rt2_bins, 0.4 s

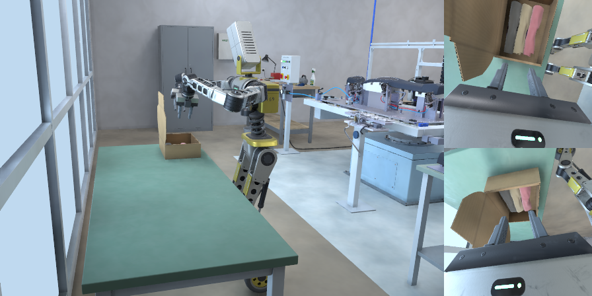R 412 -185 225, 10 54 -84, -99 -4 -14, 44. L 429 154 238, 9 -37 -92, -100 -4 -8, 42. Base. Camera 686 2169 580, -22 -94 -25, -98 22 2

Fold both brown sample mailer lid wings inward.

0 128 128 128 128 128 128 153 136 169 141 110 122 128 157 128 128 128
